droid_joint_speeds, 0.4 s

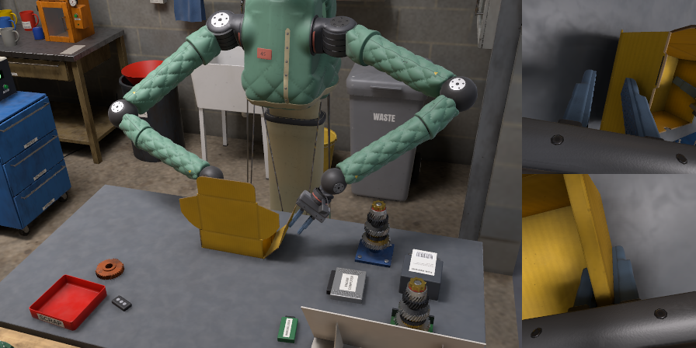R joints 57 39 -90 107 40 -73 76, 701 -100 842, 32 0 -95, 0 -100 0, 9. L joints 77 61 -110 112 73 -24 61, 699 232 931, 32 -54 -77, -1 -82 57, 28. Torso joints 862. Base. Camera 2141 638 2032, -81 -29 -51, -32 95 -4

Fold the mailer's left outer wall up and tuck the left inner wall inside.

[0.00, 0.00, 0.00, -0.01, 0.00, 0.01, 0.00, 1.00, -0.08, -0.13, 0.06, 0.01, -0.33, -0.04, 0.35, 0.28, 0.003, 0.000, 0.000, 0.000]
